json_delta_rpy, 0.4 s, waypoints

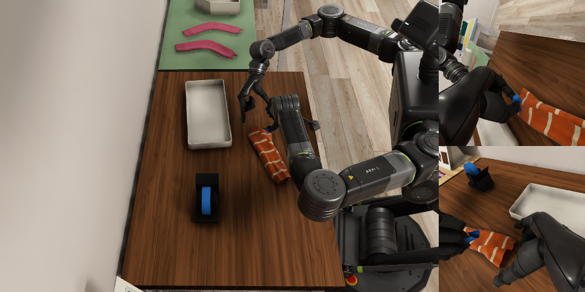R 527 -43 72, -50 51 -70, 82 55 -18, 70, tips 15 -12 123, 15 103 125, 6 43 75, -10 40 66, -21 39 60. L 463 26 90, 33 -6 -94, 19 98 0, 0, tips 15 -38 123, 16 -54 124, 7 -44 66, -10 -41 60, -21 -41 54. Base. Camera 421 1033 1078, 15 -66 -74, -98 -21 -1

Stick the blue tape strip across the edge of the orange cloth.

{"right": {"position": {"x": -25.0, "y": 17.7, "z": -1.3}, "thumb": {"thumb_x": 0.1, "thumb_y": -0.1, "thumb_z": 0.0}, "index": {"index_x": -0.3, "index_y": 2.3, "index_z": -0.7}, "middle": {"middle_x": 0.0, "middle_y": 0.0, "middle_z": -0.1}, "ring": {"ring_x": -0.4, "ring_y": 0.0, "ring_z": -0.8}, "little": {"little_x": 0.6, "little_y": 0.0, "little_z": 0.5}}, "left": {"position": {"x": 20.3, "y": 14.7, "z": -23.5}, "rotation": {"roll": -0.4, "pitch": 0.0, "yaw": -15.0}, "thumb": {"thumb_x": 0.6, "thumb_y": -0.7, "thumb_z": -0.9}, "index": {"index_x": 0.2, "index_y": 1.6, "index_z": -0.6}, "middle": {"middle_x": -0.1, "middle_y": 0.1, "middle_z": -0.2}, "ring": {"ring_x": -0.1, "ring_y": -0.1, "ring_z": -0.2}, "little": {"little_x": 0.4, "little_y": 0.0, "little_z": -0.1}}, "base": {"forward": 0.8, "left": 0.0, "turn_left": 0.0}}
